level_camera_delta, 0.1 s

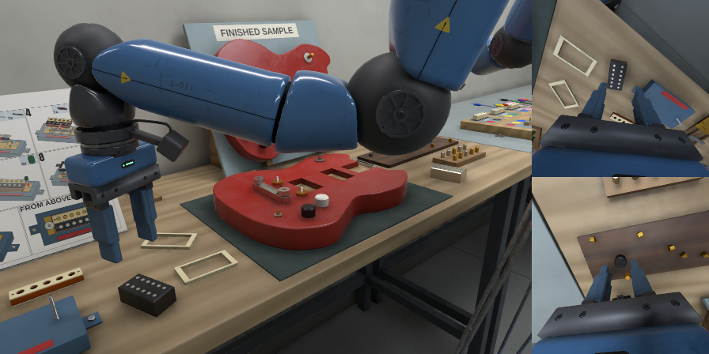R 490 279 1145, 0 100 -1, -81 -1 -59, 36. L -188 237 428, 0 100 0, -50 0 -86, 48. Base. Camera 340, -2 35 94, 100 5 0

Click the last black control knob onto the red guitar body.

R499502499501500500500 L500500500 B500500500
